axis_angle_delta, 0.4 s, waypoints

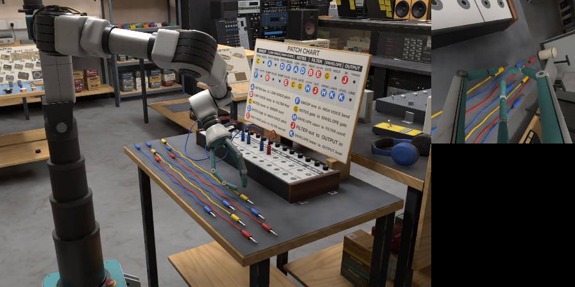R 487 -365 48, 17 -66 -73, -75 -56 34, 25, tips 0 -19 200, 16 9 199, -17 9 199. Base. Camera -19 -1448 607, 34 88 -34, 93 -37 -2

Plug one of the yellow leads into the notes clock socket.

position: 0.3 -0.6 -0.9; rotation: 0.02 0.02 -1.00 3.7; thumb: 0.0 -0.1 0.0; index: 0.0 0.0 0.0; middle: 0.0 0.1 0.0
